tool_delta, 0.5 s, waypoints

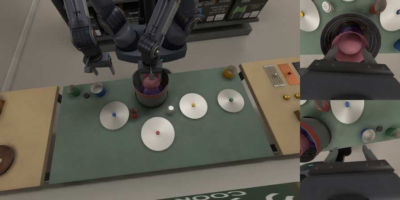R -260 595 418, 0 100 0, -100 0 -2, 79. L -21 637 404, 0 100 0, -100 0 -1, 78. Base. Camera 831, -4 92 40, 100 4 0

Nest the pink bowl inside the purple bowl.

L499501572500500500502 B500500500
